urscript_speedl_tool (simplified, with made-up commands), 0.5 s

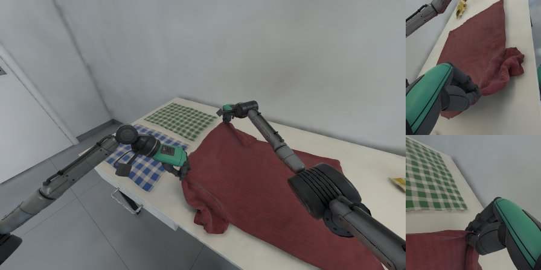R 124 409 620, -6 96 29, -22 -30 93, 0, tips 14 35 123, 21 47 125, 3 47 125, -12 47 122, -28 49 109. L -76 410 270, 10 99 0, -99 10 -5, 0, tips 13 -51 122, 22 -50 125, 3 -53 127, -12 -47 122, -27 -49 109. Base. Head 0 32. Camera 1295, 0 64 77, 100 0 0

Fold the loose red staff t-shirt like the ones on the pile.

right: speedl(in_tool([0.000, 0.000, 0.000, 0.00, 0.00, 0.00]), a=5)
right: rq_move(255)
right: set_thumb([0.000, 0.000, 0.000])
right: set_index([0.000, 0.000, 0.000])
right: set_middle([0.000, 0.000, 0.000])
right: set_ring([0.000, 0.000, 0.000])
right: set_little([0.000, 0.000, 0.000])
left: speedl(in_tool([0.000, 0.000, 0.000, 0.00, 0.00, 0.00]), a=5)
left: rq_move(255)
left: set_thumb([0.000, 0.000, 0.000])
left: set_index([0.000, 0.000, 0.000])
left: set_middle([0.000, 0.000, 0.000])
left: set_ring([0.000, 0.000, 0.000])
left: set_little([0.000, 0.000, 0.000])
set_base([-0.002, -0.001, -0.002])
set_head([0.00, 0.00])
